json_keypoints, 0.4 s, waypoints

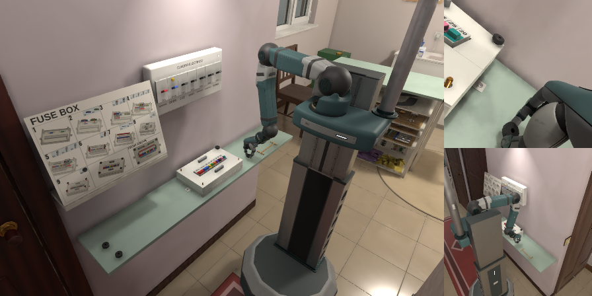R -25 -382 38, 0 -2 -100, -20 -98 2, 9, tips 16 29 124, 16 62 125, 7 44 63. Base. Camera 1045 339 936, -63 -54 -56, -66 75 3
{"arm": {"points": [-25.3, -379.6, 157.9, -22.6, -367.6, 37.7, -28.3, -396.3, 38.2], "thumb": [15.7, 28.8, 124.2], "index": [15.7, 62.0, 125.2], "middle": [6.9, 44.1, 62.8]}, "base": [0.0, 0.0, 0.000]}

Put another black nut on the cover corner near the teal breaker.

{"arm": {"points": [-22.9, -379.4, 158.0, -21.5, -371.9, 37.8, -25.4, -391.5, 38.2], "thumb": [17.0, 44.4, 119.6], "index": [18.1, 47.7, 120.3], "middle": [6.9, 44.2, 62.7]}, "base": [27.2, 0.0, 0.000]}
